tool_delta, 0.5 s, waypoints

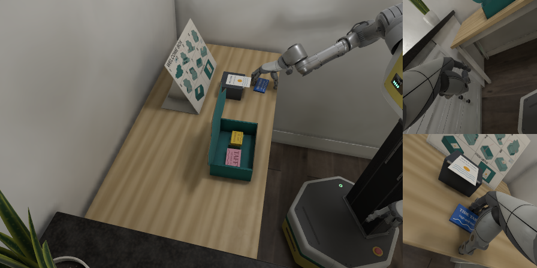R 322 1012 1218, -1 100 0, -93 -1 37, 94, tips 10 -2 134, 25 107 136, 6 109 135, -11 107 132. L 650 1005 479, -9 100 -3, 98 9 18, 0, tips 27 -85 102, 31 -119 131, 5 -44 69, -11 -40 63. Base. Camera 1806, 0 75 66, 100 0 0

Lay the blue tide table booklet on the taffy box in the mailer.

R499499501501500500461t503520500i500480500m500478500r500479500 L500500500500500500500t500499500i500501500m500500500r500500500 B500500500
